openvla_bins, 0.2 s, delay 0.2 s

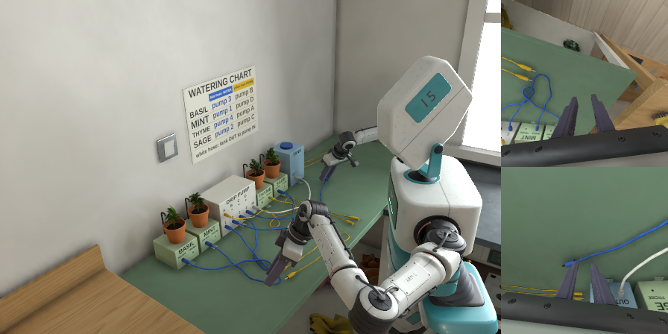R 348 46 1935, -22 61 76, -84 28 -47, 28. L 57 319 1204, -41 78 48, -19 44 -88, 31. Base. Camera 955, -6 -90 -44

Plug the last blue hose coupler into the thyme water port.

129 124 130 127 153 139 56 128 128 128 128 128 128 61 128 128 128
